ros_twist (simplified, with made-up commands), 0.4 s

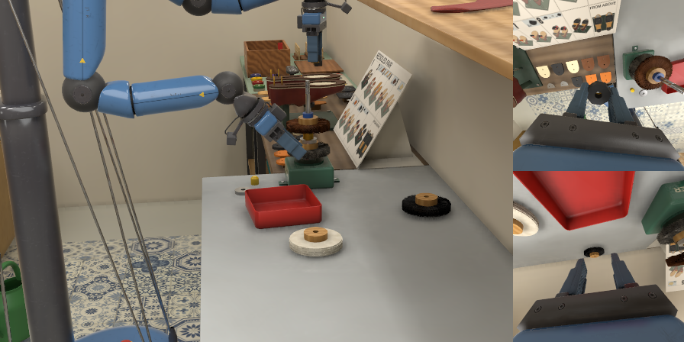R 498 -286 162, 70 -12 -71, 17 99 -1, 46. L 679 76 312, 0 0 -100, -54 -84 0, 38. Base. Camera -56 -1913 682, 25 91 -32, 96 -28 -4

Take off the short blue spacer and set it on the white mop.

right_twist: {linear: {x: 0.037, y: 0.219, z: 0.079}, angular: {x: 0.00, y: 0.00, z: 0.48}}
right_gripper: {position: 0.046}
left_twist: {linear: {x: 0.000, y: 0.000, z: 0.000}, angular: {x: 0.00, y: 0.00, z: 0.00}}
left_gripper: {position: 0.028}
cmd_vel: {linear: {x: 0.000, y: 0.000}, angular: {z: 0.000}}
